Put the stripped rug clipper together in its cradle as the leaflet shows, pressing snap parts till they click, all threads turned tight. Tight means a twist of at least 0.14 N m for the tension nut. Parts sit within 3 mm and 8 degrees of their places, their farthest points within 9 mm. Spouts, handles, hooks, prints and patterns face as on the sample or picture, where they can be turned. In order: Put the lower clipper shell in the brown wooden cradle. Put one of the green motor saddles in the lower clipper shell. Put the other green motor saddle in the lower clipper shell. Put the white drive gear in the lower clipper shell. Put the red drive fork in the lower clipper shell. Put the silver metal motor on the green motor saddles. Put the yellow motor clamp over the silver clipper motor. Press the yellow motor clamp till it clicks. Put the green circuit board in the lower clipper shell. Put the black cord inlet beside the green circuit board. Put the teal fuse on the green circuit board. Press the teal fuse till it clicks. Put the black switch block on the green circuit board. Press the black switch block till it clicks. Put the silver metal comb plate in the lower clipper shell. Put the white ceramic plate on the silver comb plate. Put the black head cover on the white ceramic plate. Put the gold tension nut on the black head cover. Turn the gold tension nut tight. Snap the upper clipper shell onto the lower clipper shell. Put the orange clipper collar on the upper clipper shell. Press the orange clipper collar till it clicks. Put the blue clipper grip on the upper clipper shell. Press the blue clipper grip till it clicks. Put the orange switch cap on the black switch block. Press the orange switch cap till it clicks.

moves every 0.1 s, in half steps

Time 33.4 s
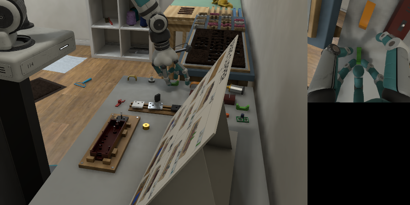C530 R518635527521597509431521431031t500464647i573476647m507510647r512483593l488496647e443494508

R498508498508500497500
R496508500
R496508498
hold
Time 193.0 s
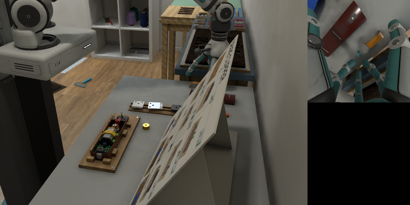C530 R563627523500600500536500593105t500378625i600467639m510514646r475534646l484495647e477510509

hold
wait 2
R498496498
R498496496
hold
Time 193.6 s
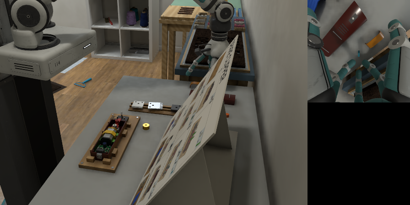C530 R563627523500600500536500593105t500378625i600467639m510514646r475534646l484495647e477510509

hold
hold
R498512500500502500500t500498498
R496528500500504500500
R496534500500504500500t500498498
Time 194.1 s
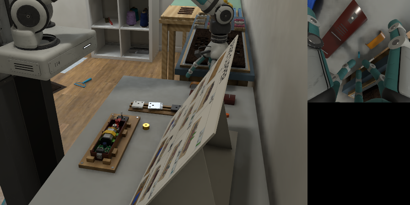C530 R563630523500600500537500593106t500376624i600467639m510514646r475534646l484495647e478511509

R496530498t500498498
R498524498t500498498
R498518498
R498508500
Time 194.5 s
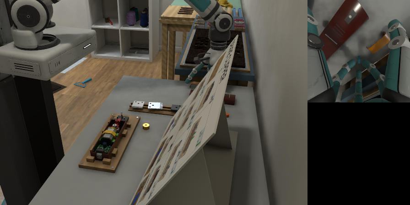C530 R563636523500600500538500593108t500374621i600467639m510514646r475534646l484495647e480515509

hold
Rt500501501
hold
Rm498497500l503501500
Rt500499499
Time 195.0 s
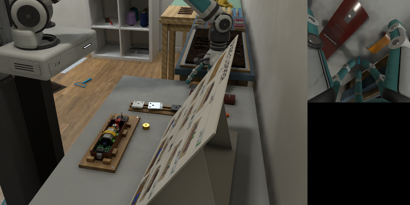C530 R563636523500600500538500593106t500375622i600467639m509513646r475534646l485495647e480515509

Rl503501500
Rm498497500l503501500
Rt500501501l503501500
Rt500501501m498497500l503501500
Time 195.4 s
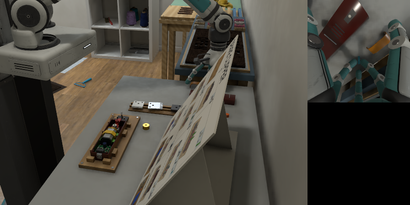C530 R563636523500600500538500593104t500374622i600467639m507510647r475534646l489496648e480515509

Rl503501500
Rt500499499m498497499l503501499
Rt500499499l503501499
Rm498498500l505502498
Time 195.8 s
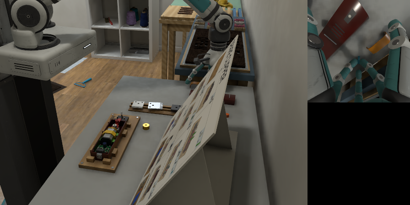C530 R563636523500600500538500593103t500374621i600467639m506508647r475534646l490496648e480515509

Rt500501501
Rm497498499l506503497
Rm497498499
R496494498t500499500m496498499l505503497
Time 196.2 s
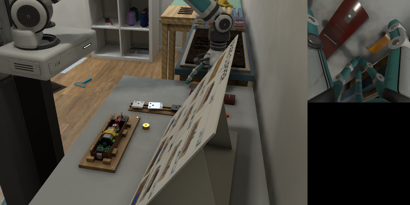C530 R563636523500600500538500593103t500375622i600467639m506508648r475534646l492497647e480515509

R494474496500502500500l505504497
R487454491500506500500
R458450473500520498500
R423458450500536500500
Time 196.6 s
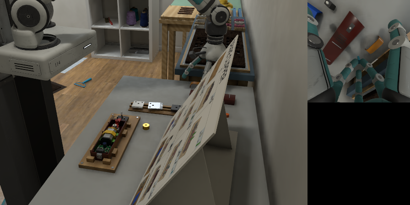C530 R556628519500600500548500588104t500374621i600467639m506509649r475534646l491498648e475507508

R404470437500546500500
R397480432500550500500
R395486430500550502500
R395486430500550502500
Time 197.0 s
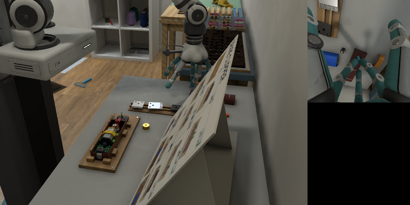C530 R535624504500600500576499565104t500374621i600467639m506509649r475534646l491498648e462492501

R395486430500550502500
R395486430498550502500
R395486430498550502500
R397486430500552500500
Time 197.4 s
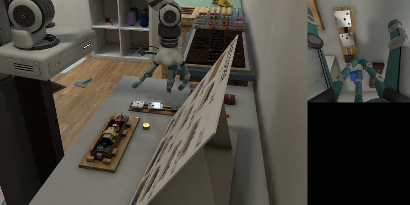C530 R512621489500600500595500532104t500374621i600467639m506509649r475534646l491498647e448482495

R399486424500554500500
R404488417500554502500
R415490407500556502500
R425494400500560502500
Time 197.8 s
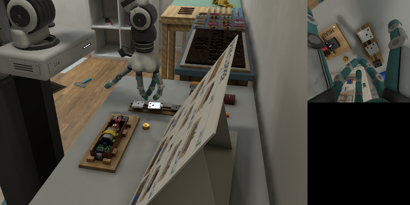C530 R493619471501600501599500490104t500374621i600467639m506509649r475534646l491498647e435476489

R436496393498562502500
R444498388498564502500
R448498384498564502500
R451498382498564502500
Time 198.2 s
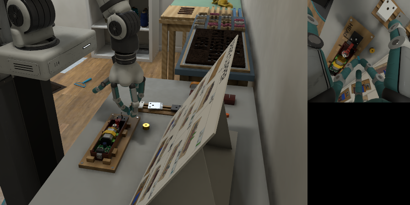C530 R481619447500600501583500445104t500374621i600467639m506509649r475534646l491498647e430475481

R453498380498564500500
R453500382498564500500
R454504390498560502500
R459508403500554502500
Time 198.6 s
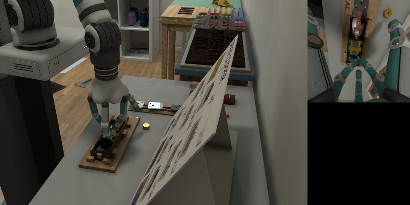C530 R471619423500600501550500413104t500374621i600467639m506509649r475534646l491498647e428477471

R475522436498534500500
R488534471498514500500
R499524492
R500508498
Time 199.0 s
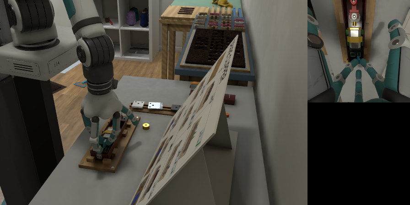C530 R468625417500600500540500408104t500374621i600467639m506509649r475534646l491498647e430480464

hold
hold
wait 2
R500498502
R500500504500502500500
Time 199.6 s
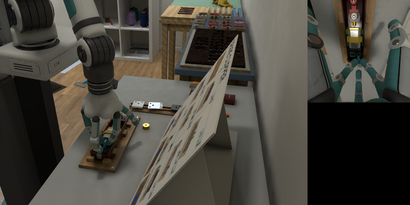C530 R469625417500600500540500408104t500374621i600467639m506509649r475534646l491498647e430480464

hold
R498498500500500500500
R498498500
hold
R500500502
R502504502
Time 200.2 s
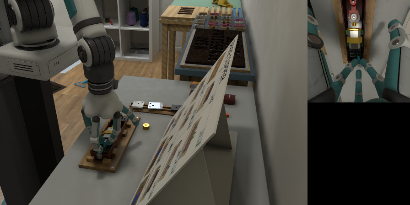C530 R469625417500600500540500408104t500374621i600467639m506509649r475534646l491498647e430480464

R502504502
hold
hold
hold
R500500502500502500500
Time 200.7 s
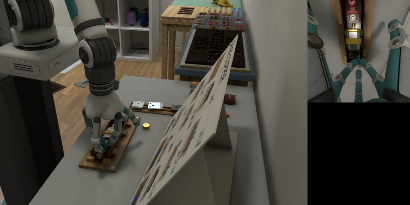C530 R469626417500600500540500408104t500374621i600467639m506509649r475534646l491498647e431481464

R500502502
R500504502
hold
R498502500
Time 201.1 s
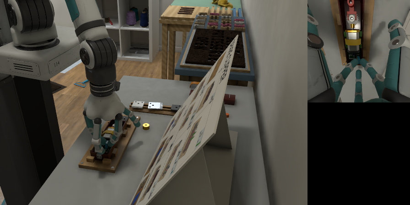C530 R470626418500600500539500408104t500374621i600467639m506509649r475534646l491498647e432481463

R498504500
R496506500
R496506500
R494506502
